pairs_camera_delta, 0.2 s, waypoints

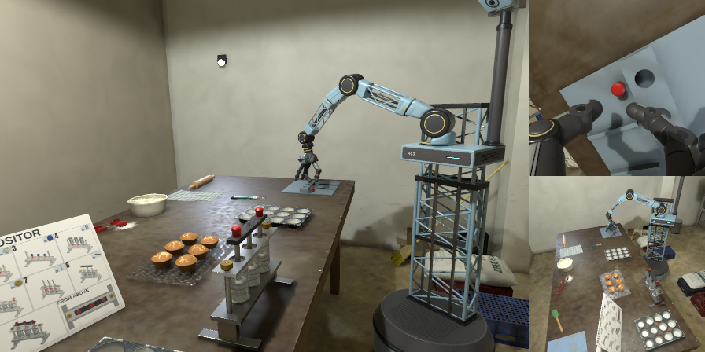R 316 21 2246, 15 99 2, -61 8 79, 31, tips 0 -32 175, 30 123 158, 0 23 177, -30 124 158. Base. Camera 566, -3 -98 -20

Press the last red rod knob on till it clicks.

position x=-1 y=+2 z=-1 rotation rx=+0.4 ry=-11.0 rz=-1.1 grip=+6 thumb thumb_x=+0 thumb_y=+0 thumb_z=+1 index index_x=+0 index_y=+1 index_z=-1 middle middle_x=+0 middle_y=+6 middle_z=+1 ring ring_x=+0 ring_y=+1 ring_z=+0
